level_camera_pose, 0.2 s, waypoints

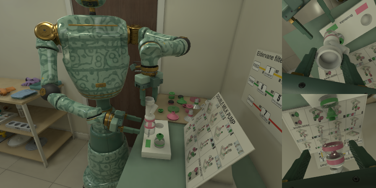R -12 404 553, 97 21 -6, 7 0 100, 80. L 34 273 548, 1 100 2, 81 -2 59, 51. Base. Camera 1366, 0 40 91, 100 0 0
R497601388597521494507500600080 L509568387501600502581498559051 B500500500

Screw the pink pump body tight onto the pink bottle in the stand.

L508570386500600501570499571041 B500500499
